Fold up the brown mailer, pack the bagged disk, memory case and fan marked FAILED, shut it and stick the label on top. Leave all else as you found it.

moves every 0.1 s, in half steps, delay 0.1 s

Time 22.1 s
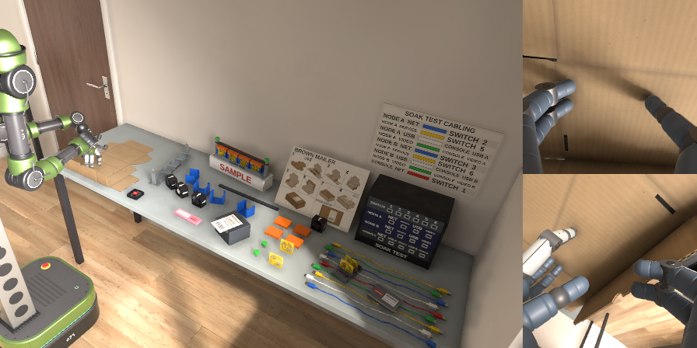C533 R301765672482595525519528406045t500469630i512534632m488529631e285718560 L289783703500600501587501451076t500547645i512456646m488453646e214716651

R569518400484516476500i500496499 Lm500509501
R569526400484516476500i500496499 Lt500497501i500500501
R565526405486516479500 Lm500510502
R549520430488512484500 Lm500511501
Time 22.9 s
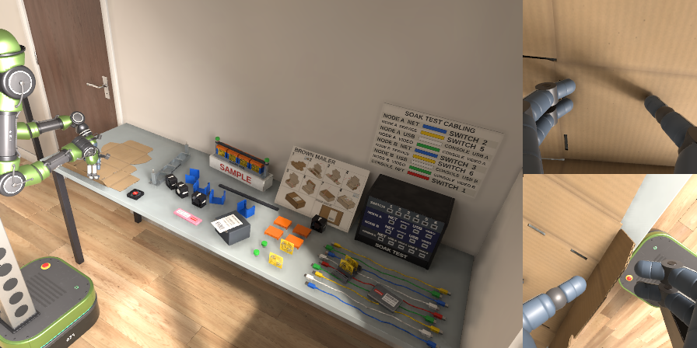C533 R317769650502599514511514402045t500468630i512531631m488530631e277715549 L289783703500600501587501451076t500547646i512456647m488452647e214716651

L494528494499502502500m500514500
Lt500495500m500515500
hold
R501502503 Lm500515500
hold
Lt500494501
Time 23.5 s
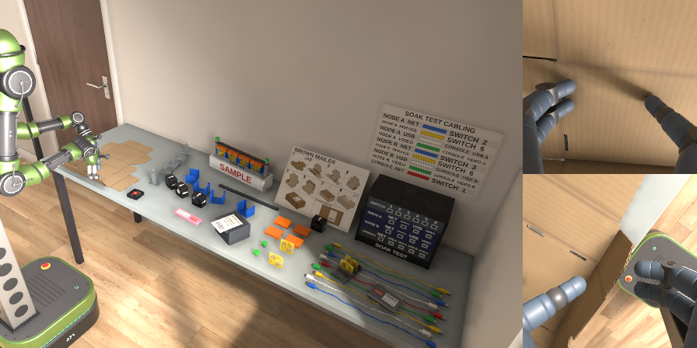C533 R317769650502599514511514402045t500468630i512531631m488530631e277715549 L289783703500600501587501451075t500547645i512456647m488454647e214716651

Li500500499m500515500
R501500503
hold
Lm500515499
Lt500493501i500500501
R499518502501500498500
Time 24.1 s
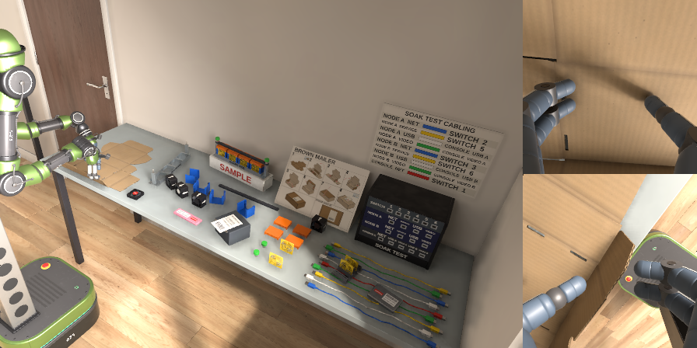C533 R317769650502599514511514402045t500468630i512531631m488530631e277715549 L289783703500600501587501451074t500547645i512456646m488456647e214716651

R500546500 Lm500511500
R498572499 Lm500505501
R498586499 Lt500494500m500501501
R508566515 Lm500499501
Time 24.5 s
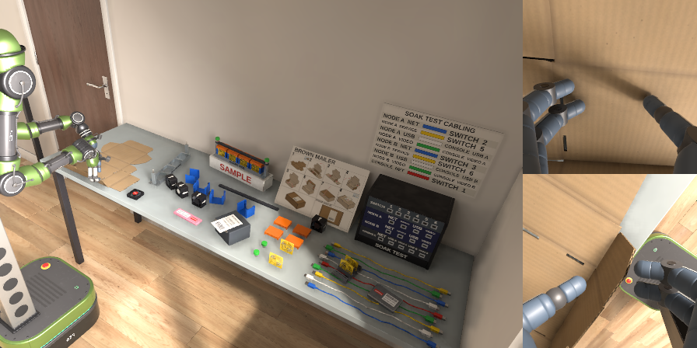C533 R317774650503599514511514402045t500468630i512531631m488530631e277715549 L289783703501600501587500451068t500545646i512455646m488466646e214716651

R524526543 Lm500497501
R529488568498480499500t500502499i500499500m500499500 Li500502500m500495501
R515470578494440500500t500505498i500497499m500497499 Li500503501m500493502
R491468575493400502500t500505500i500499500m500495500 Lm500491502
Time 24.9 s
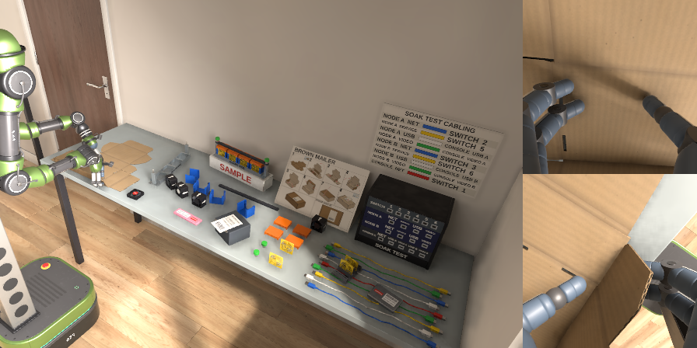C533 R319781654503599514512514402045t500469630i512531631m488530631e280716554 L290783703500600501587500451068t500544645i512454646m488465646e214716651

R469470566498374506500t500504501m500495500 Lt500496501m500490502
R454474555507372513500t500504501m500496500 Li500504501m500488502
R447480542512386521500t500505500m500500501 Lm500486501
R444486533515406526500t500501500m500499500 Li500505500m500485501
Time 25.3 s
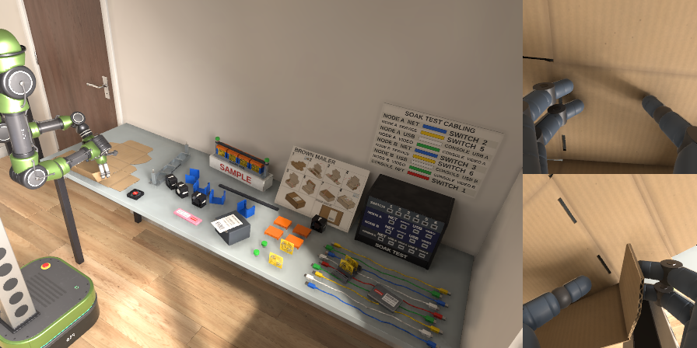C533 R316777665492599511568514428036t500475630i512530631m488527631e290720574 L290783703500600501587500451068t500544646i512453647m488464646e214716651

R440490523514428528500t500505497i500495498m500495498 Lt500497500i500506500m500483500
R441496515512444527500t500511493i500490496m500489495 Lt500498500m500484500
R443500507509456524500t500517489i500485494m500483492 Li500506500m500485500
R450504499507466519500t500514491 Lt500498501i500507501m500487501
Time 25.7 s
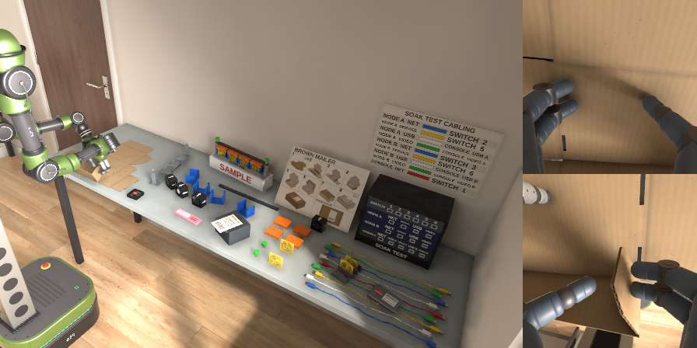C533 R308775669476596512587527458027t500481627i512526629m488525630e294720580 L290783703500600501587500451072t500544645i512454646m488457646e214716651

R454506492505476516500t500509497i500491498m500488497
R460508487503484511500t500502503i500496501m500495501 Lm500492501
R463508484t500486511i500505506m500509507
R471494485t500481509i500510505m500517507 Li500507500m500494500
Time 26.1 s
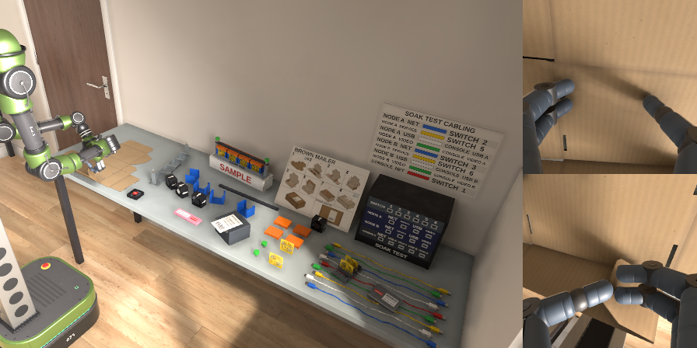C533 R299776668465593511589537474001t500493622i512514626m488510626e294719582 L290783703500600501587501451075t500545645i512455647m488452647e214716651

R480466490m500519506 Lt500498501
R489438494m500515503 Lm500495501
R496422499 Li500507500m500496501
R522420511499502497500t500494500i500507500m500510499 Lm500497501
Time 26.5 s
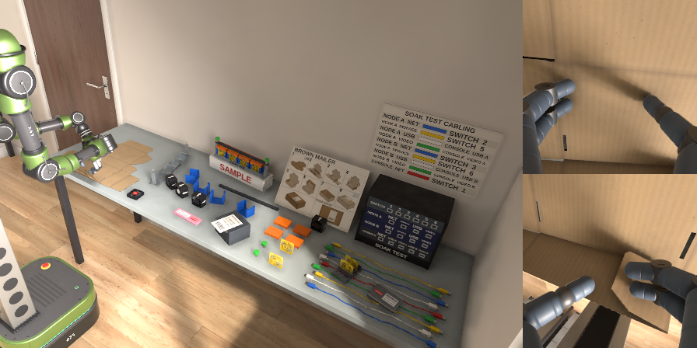C533 R296771666464593510589537475034t500476629i512523630m488530633e293720580 L289783703500600501587500451074t500545646i512456647m488452647e214716651

R564426531498506493500i500506500
R605448546495512490500m500501498 Lm500498500
R630480545494516486500m500494499 Li500502500
R637518545493520483500m500493499 Lm500499501
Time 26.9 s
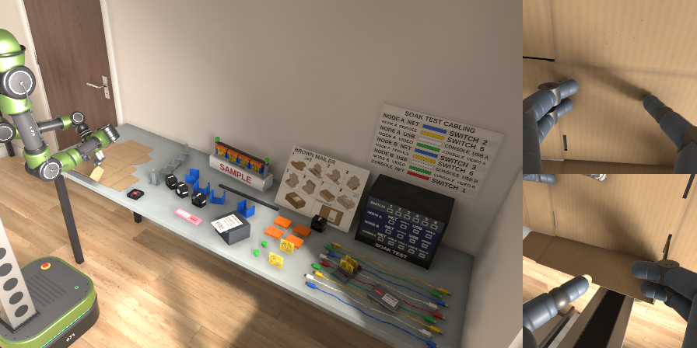C533 R303761669467594511590535473045t500471629i512528630m488537632e296719584 L289783703500600501587500451073t500545646i512459647m488452647e214716651

R633552550493522481500 Lt500498500i500501500m500500501
R627574563493522481500m500497500
R622584572491522481500 Li500500501m500501501
R613584573493518481500m500499500 Li500499501
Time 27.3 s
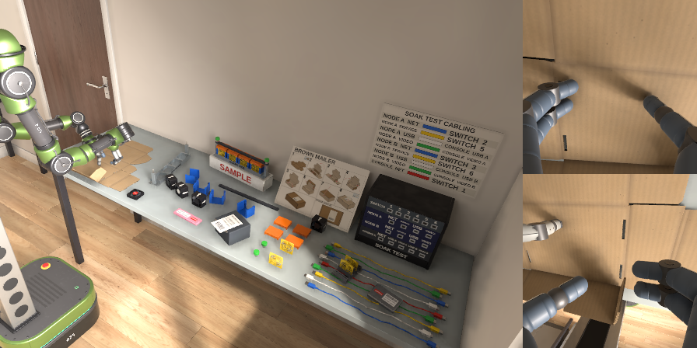C533 R327768678477597510588525460042t500470629i512529630m488530631e307716598 L289783703500600501587501451073t500545645i512459646m488452646e214716651

R604578570495516484500 Lm500502501
R581562555496512486500 Li500498501m500503501
R550538535
R522518515 Li500497501m500504501
